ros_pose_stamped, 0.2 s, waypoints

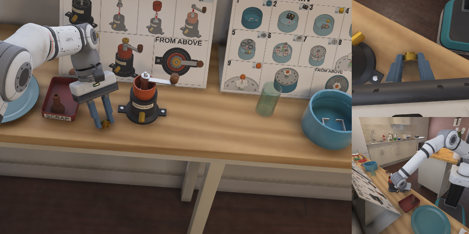R 487 -432 19, -55 -14 -82, -24 97 0, 25. Camera -305 -253 1055, 57 -28 -78, -31 -94 11
pose: {position: {x: 0.4873, y: -0.4325, z: 0.0186}, orientation: {x: 0.117, y: -0.947, z: 0.035, w: 0.297}}
gripper: {position: 0.0255}

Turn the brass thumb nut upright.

pose: {position: {x: 0.4874, y: -0.4324, z: 0.0193}, orientation: {x: 0.117, y: -0.947, z: 0.035, w: 0.297}}
gripper: {position: 0.0002}
